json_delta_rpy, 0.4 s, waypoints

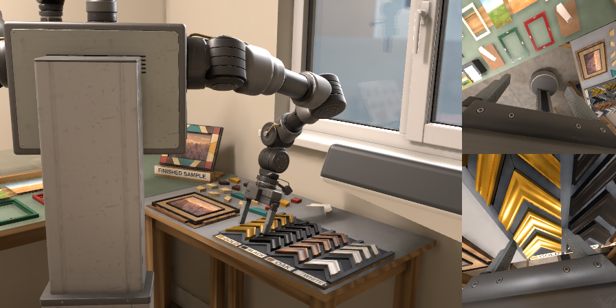R 394 -379 23, -23 30 -93, -80 -60 0, 95. L 587 235 498, 0 0 -100, 0 -100 0, 110. Base. Camera -1146 -184 619, 97 -8 -23, -8 -100 2

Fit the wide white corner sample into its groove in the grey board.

{"right": {"position": {"x": 1.0, "y": 0.5, "z": 8.8}}, "left": {"position": {"x": 0.2, "y": -0.1, "z": 0.4}}, "base": {"forward": -0.3, "left": 0.0, "turn_left": 0.0}}
